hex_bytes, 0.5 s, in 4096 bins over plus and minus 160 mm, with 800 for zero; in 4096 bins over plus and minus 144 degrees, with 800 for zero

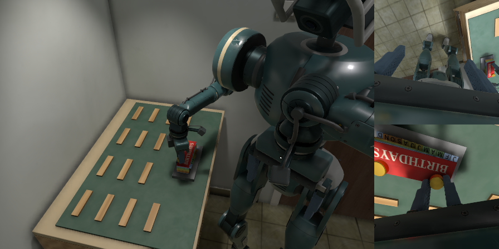R -38 774 738, 1 100 0, 25 -1 -97, 25. L 167 424 312, 0 100 0, -71 0 70, 110. Base. Camera 862, -1 64 77, 100 2 0

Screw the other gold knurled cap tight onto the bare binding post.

80B8048248017FF835E02800800800800800800000800800800
